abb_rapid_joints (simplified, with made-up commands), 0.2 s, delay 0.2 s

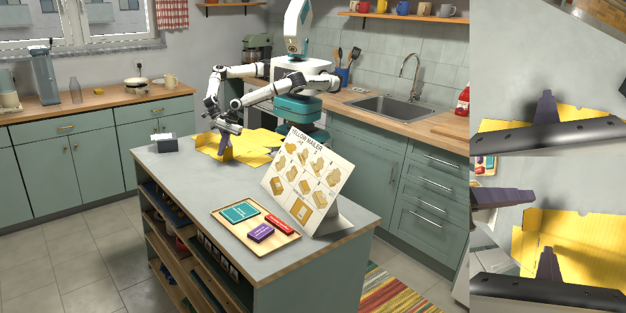R joints 89 30 -108 76 -53 52 26, 531 -40 46, -4 57 -82, 5 -82 -58, 0. L joints 102 4 -127 60 -74 50 78, 653 37 62, 35 -8 -94, 38 -90 21, 0. Torso joints 396. Base. Camera 1634 1331 808, -58 -70 -43, -77 64 0
T_ROB_R: MoveAbsJ [89.1,30.0,-108.1,76.4,-53.2,51.6,25.9], v10, fine, tool0;
T_ROB_R: g_MoveTo 0.0;
T_ROB_L: MoveAbsJ [101.8,3.8,-126.7,59.9,-74.3,50.2,78.1], v10, fine, tool0;
T_ROB_L: g_MoveTo 0.0;
Set_torso [396.5];
Set_base [0.0,0.0,0.0];

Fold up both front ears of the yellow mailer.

T_ROB_R: MoveAbsJ [87.1,27.3,-108.9,75.2,-54.5,48.0,28.0], v150, fine, tool0;
T_ROB_L: MoveAbsJ [100.9,5.0,-126.3,60.3,-74.0,49.8,76.1], v40, fine, tool0;
